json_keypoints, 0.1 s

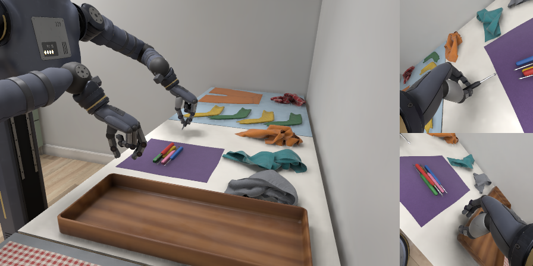R 410 -119 83, 0 0 -100, 94 34 0, 29, tips 15 25 125, 24 70 125, 7 69 126, -10 40 66, -22 39 60. L 443 272 61, 1 0 -100, -98 -19 -1, 1, tips 16 -35 124, 17 -56 126, 6 -45 63, -10 -43 56, -22 -42 51. Base. Camera 781 -744 401, -25 91 -34, 96 28 4
{"right": {"points": [410.0, -119.1, 202.8, 387.1, -127.6, 82.8, 433.6, -111.0, 82.9], "thumb": [14.7, 24.8, 124.8], "index": [24.2, 69.6, 125.4], "middle": [6.8, 68.8, 125.6], "ring": [-9.7, 40.4, 65.7], "little": [-21.5, 39.0, 59.7]}, "left": {"points": [442.8, 272.0, 180.6, 433.3, 269.6, 60.5, 453.6, 273.5, 60.7], "thumb": [15.8, -34.9, 124.0], "index": [16.7, -56.4, 125.9], "middle": [6.5, -44.8, 63.0], "ring": [-10.0, -43.0, 55.6], "little": [-22.1, -42.1, 50.9]}, "base": [0.0, 0.0, 0.000]}

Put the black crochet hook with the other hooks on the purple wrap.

{"right": {"points": [409.7, -119.1, 202.8, 386.7, -127.6, 82.8, 433.4, -110.8, 82.9], "thumb": [14.9, 25.3, 124.8], "index": [24.1, 69.7, 125.4], "middle": [6.7, 68.1, 125.6], "ring": [-9.8, 39.9, 66.3], "little": [-21.3, 39.1, 59.8]}, "left": {"points": [445.6, 237.4, 183.5, 436.4, 235.4, 63.4, 456.2, 238.5, 63.5], "thumb": [17.4, -45.7, 120.8], "index": [18.2, -45.2, 122.0], "middle": [6.4, -44.9, 63.4], "ring": [-10.1, -43.3, 55.5], "little": [-21.5, -42.2, 51.3]}}
